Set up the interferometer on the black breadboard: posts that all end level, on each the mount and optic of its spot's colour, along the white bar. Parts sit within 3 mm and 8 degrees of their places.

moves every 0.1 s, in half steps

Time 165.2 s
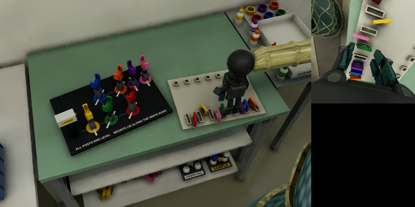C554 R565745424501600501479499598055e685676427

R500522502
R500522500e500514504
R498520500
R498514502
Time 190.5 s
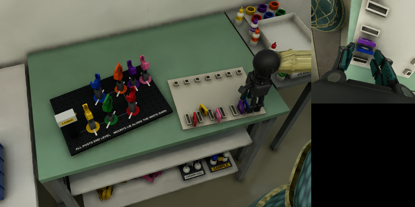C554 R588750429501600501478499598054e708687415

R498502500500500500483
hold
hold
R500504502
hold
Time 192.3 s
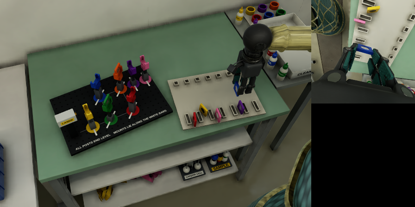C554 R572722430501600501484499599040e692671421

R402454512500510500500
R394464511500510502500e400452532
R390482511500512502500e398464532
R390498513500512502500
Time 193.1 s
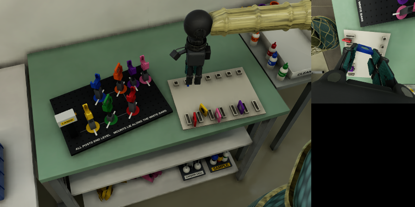C554 R526713433501600500501500600040e646654432

R390504515502512502500e392492509
R388504512502512502500
R390504513500510502500
R388502514500512502500
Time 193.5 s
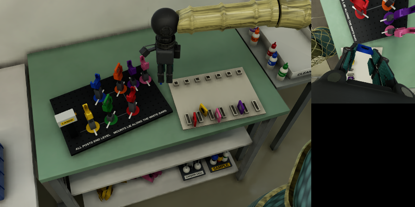C554 R505713435501600500509500600040e621652432

R388504512502512502500
R388504512502512502500
R390504515502512502500
R392504515502512502500
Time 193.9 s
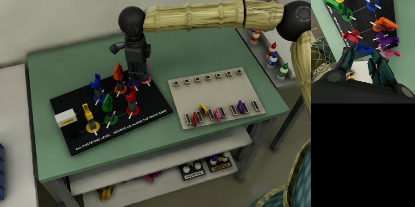C554 R477713437501600499519501598040e597653429

R392504515502512502500
R390502515502512502500
R394502513502510502500
R402502512502510502500
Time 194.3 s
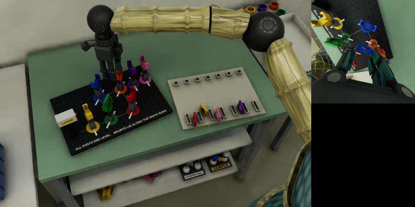C554 R453713439501600499527501596040e572657422

R425502510502508502500
R451504509502506502500
R479508508
R495514506
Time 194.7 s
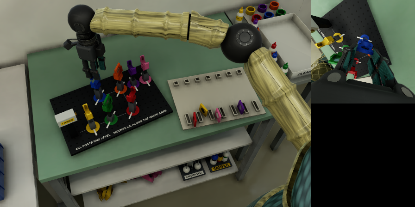C554 R441714440500600499532501595040e559661417

hold
hold
hold
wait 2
R504502502
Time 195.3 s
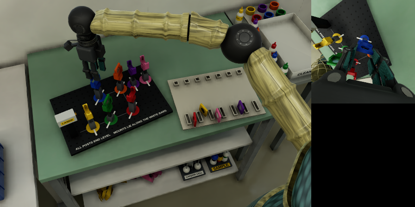C554 R441715440500600499532501595040e559661417

R506500503
hold
hold
hold
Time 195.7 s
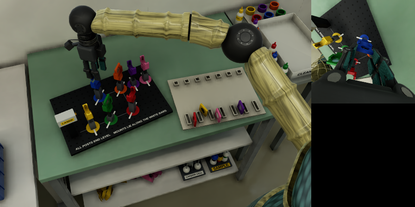C554 R441715441500600499532501595040e560661417

R502504500
R502506500
R502510500
R502512500
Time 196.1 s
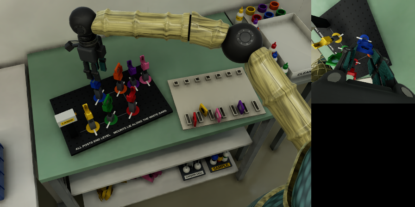C554 R441716440500600499532501595040e560661417

R502514502500498498500
R502512502
R502512500
R502512500
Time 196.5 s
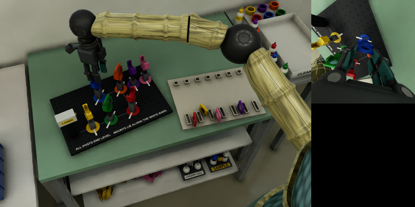C554 R441719441501600499531500595040e559662418

R504512500
R502512500
R502512500
R502512502
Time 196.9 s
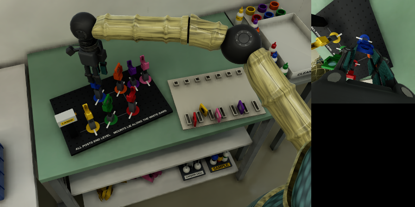C554 R441721440501600499531500595040e560663418

R502512502
R502512502
R502512500
R502508500
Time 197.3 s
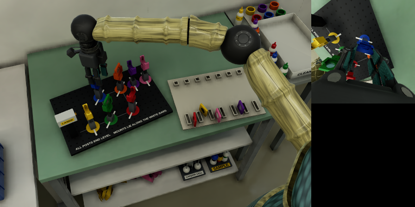C554 R441723440501600500531500595040e560664419

hold
hold
R502504502500500500510
hold
hold
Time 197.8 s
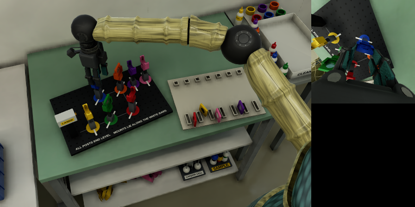C554 R441723441501600500531500595051e560664419

hold
hold
hold
R502492500
R502480500
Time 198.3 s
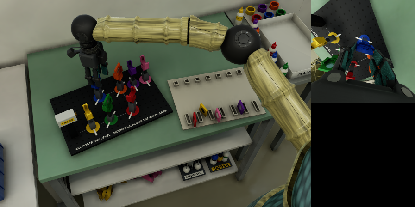C554 R441723441501600500531500595050e560664419

R502466500
R504460500
R518472498500498500500
R539490496500496500504
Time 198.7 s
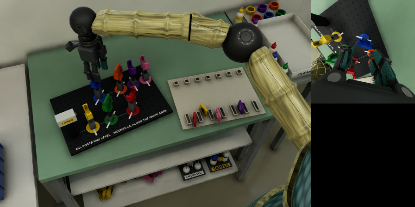C554 R443715440501600500530500595050e561660418

R567500497500494500500
R589500493500490500500
R604500489498488500500
R610502487498488500500
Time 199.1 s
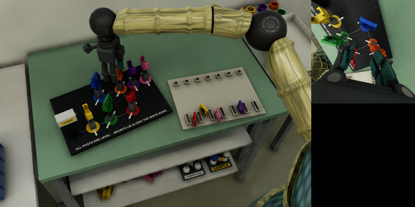C554 R457715439501600501525499597054e580655425

R612502490498488500500
R614502490498488500500
R612502490498488498500
R614502490498488498500
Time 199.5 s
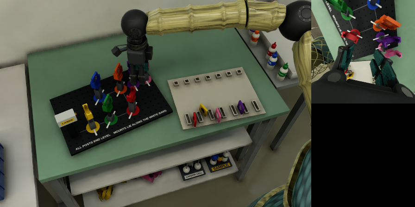C554 R484715436500600501515499599054e605652431

R612502490498488498500
R612502490498488500500
R612502490498488500500e608508505
R614504490498488498500e608512501
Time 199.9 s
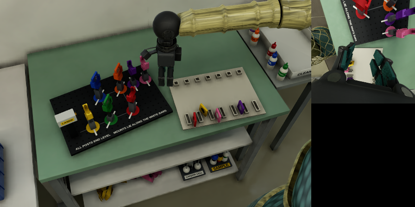C554 R508715434500600501506499600054e629652433

R611502492500488498500e607512495
R610504489500486498500
R610512489498486498500
R608522491498488498500
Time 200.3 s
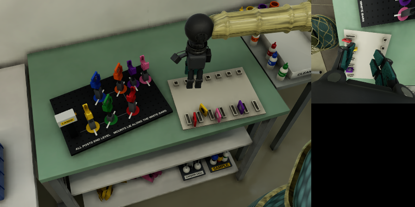C554 R532716432500600502496498600054e653656431

R605536493498490498500
R600548490498490498500
R595558492498488498500
R593562492500488498500e592556482
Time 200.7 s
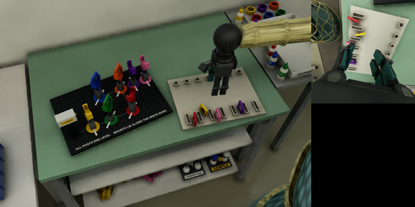C554 R554725430500600501488499599054e675664428

R591562492500490500500
R591562492498490500500
R587558491498490498500
R581554492500492498500
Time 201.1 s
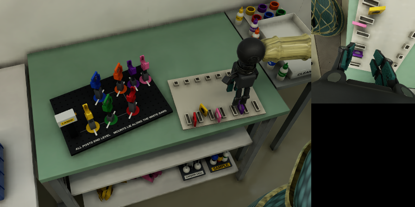C554 R574737428500600502480499598054e694677421

R561540494500494498500
R539526496
R516514500500498498500
hold
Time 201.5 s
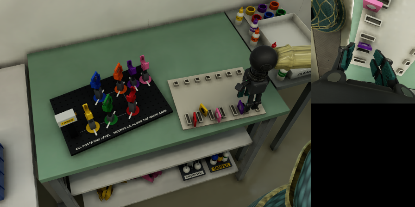C554 R584743427501600502477498597054e704683417

hold
R498502502498500500500
hold
R500508502
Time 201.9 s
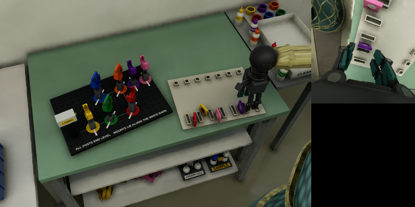C554 R584743427501600501477499597054e703683417

R500514502
R500520502500500502500
R500522502
R500522500
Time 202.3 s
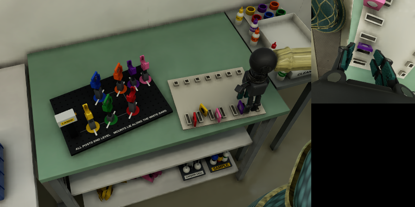C554 R584747427500600501477499597054e704684417

R498520500
R498516502
R500510502
R500506502
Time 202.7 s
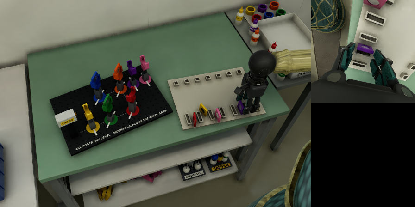C554 R584749427500600501477499597054e704685417

hold
R498504502500500500483
hold
hold
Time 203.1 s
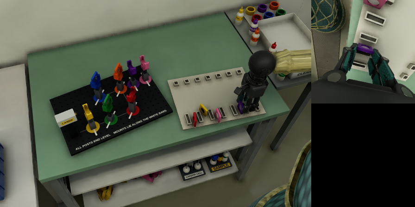C554 R584749427500600501477499597040e704685417

hold
hold
R500502500500500500496
hold
hold
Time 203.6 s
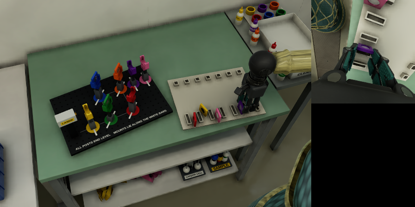C554 R584749427500600501477499597040e704685417

R498504502
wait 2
R500492502
R498478502
R485458505
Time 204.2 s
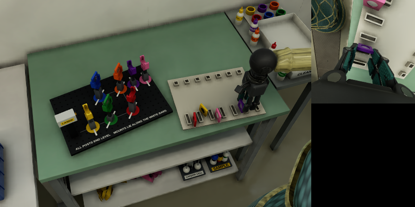C554 R584747427499600501477498597040e704684417

R471442511e472470513
R448436519500498498500e449460527
R427438525500494498500
R414438529500494500500
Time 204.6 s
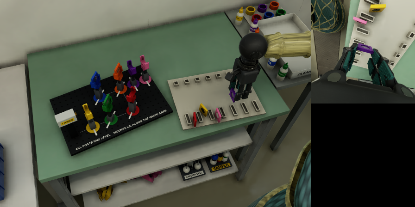C554 R571732431501600501474499597040e693675422

R410440531500494500500
R410440533500494500500
R410444531500494502500
R408448531500494502500
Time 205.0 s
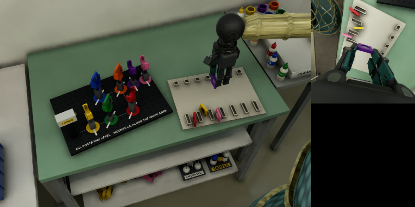C554 R552718437500600501470500595040e674664428

R406456532502494500500e407468522
R400472536502494500500
R396488537500494500500
R396498537500492502500
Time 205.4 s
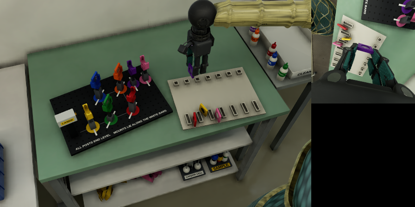C554 R530712444501600500466500594040e652658432

R394504537502492502500
R394504537502494500500
R396504535502494500500
R394504537502492502500
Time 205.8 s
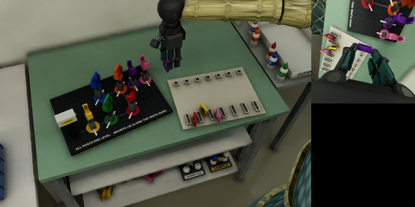C554 R506712451501600500461500592040e628657435

R396506537502492502500
R396504537502494500500
R400504536502494500500
R412506531502494502500
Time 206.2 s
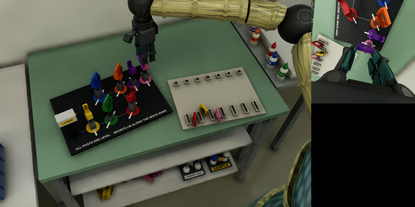C554 R484712458501600500456501590040e604658434

R433510527502496502500
R462514518502498502500
R483518510
hold
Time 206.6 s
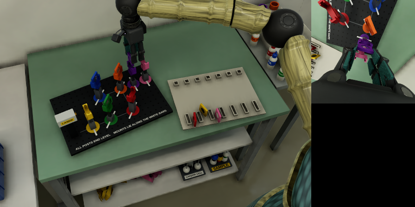C554 R476714461500600501455500589040e593661432

hold
hold
R502504500
hold
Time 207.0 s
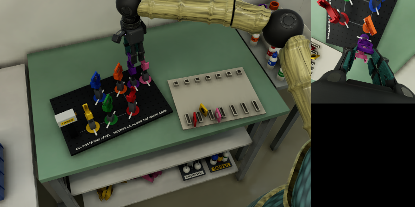C554 R476715461500600501455499589040e593661433

hold
R502504502500498500500
R502508502
R502512502
R502514502
